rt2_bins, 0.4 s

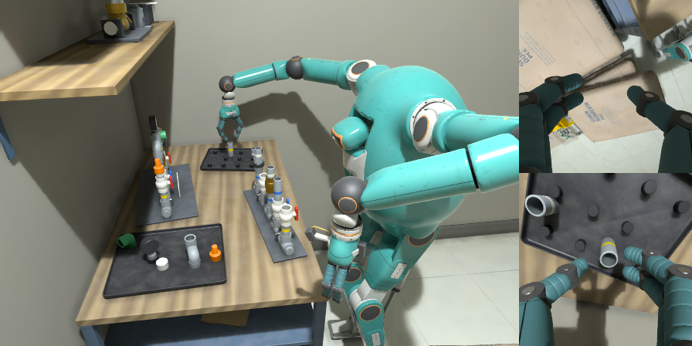R 512 -505 106, 0 1 -100, 95 30 0, 38, tips 0 -28 146, 12 27 147, -12 27 147. L 304 444 144, 0 -1 -100, -59 -80 1, 48, tips 0 33 145, 12 -32 146, -12 -32 147. Base. Camera 522 987 745, -8 -87 -49, -99 10 -3

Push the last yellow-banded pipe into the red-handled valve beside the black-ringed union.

0 129 122 123 128 128 128 180 128 128 128 128 128 128 128 128 128 128 128 128 128 128 128 158 128 128 128 128 128 128 128 128 128 128 128 128
